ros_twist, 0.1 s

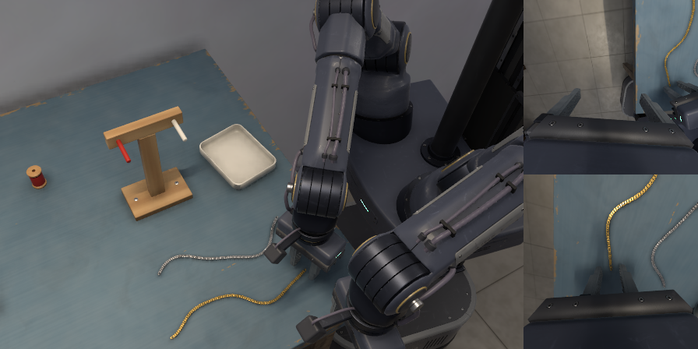R 385 214 24, 0 0 -100, 51 -86 0, 31. L 395 412 139, 0 0 -100, 0 -100 0, 110. Camera 634 637 905, -21 -58 -79, -95 30 4

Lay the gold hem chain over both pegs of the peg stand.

right_twist: {linear: {x: 0.006, y: -0.006, z: -0.027}, angular: {x: 0.00, y: 0.00, z: 0.00}}
right_gripper: {position: 0.031}
left_twist: {linear: {x: 0.000, y: 0.000, z: 0.000}, angular: {x: 0.00, y: 0.00, z: 0.00}}
left_gripper: {position: 0.110}
